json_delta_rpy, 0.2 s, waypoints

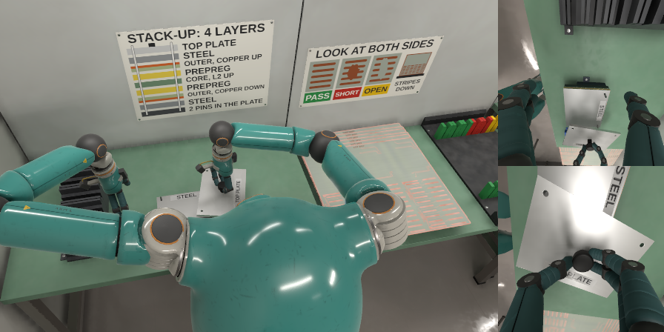R 385 88 132, 1 1 -100, 94 35 1, 21, tips 0 -18 145, 12 19 146, -12 20 146. L 315 377 183, 1 -16 -99, 100 8 0, 126, tips 0 75 146, 12 -74 146, -12 -74 147. Base. Camera -394 135 1115, 65 -11 -75, -13 -99 3

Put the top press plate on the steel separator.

{"right": {"position": {"x": -11.0, "y": 34.7, "z": 2.0}, "rotation": {"roll": 0.5, "pitch": 0.2, "yaw": -23.0}, "grip": 0.05, "thumb": {"thumb_x": 0.0, "thumb_y": 24.9, "thumb_z": -12.0}, "index": {"index_x": 0.0, "index_y": -19.7, "index_z": -8.0}, "middle": {"middle_x": 0.0, "middle_y": -20.7, "middle_z": -8.1}}, "left": {"position": {"x": -0.4, "y": -0.1, "z": -0.3}, "thumb": {"thumb_x": 0.0, "thumb_y": 0.6, "thumb_z": 0.1}, "index": {"index_x": 0.0, "index_y": -0.1, "index_z": -0.1}, "middle": {"middle_x": 0.0, "middle_y": 0.1, "middle_z": 0.1}}}
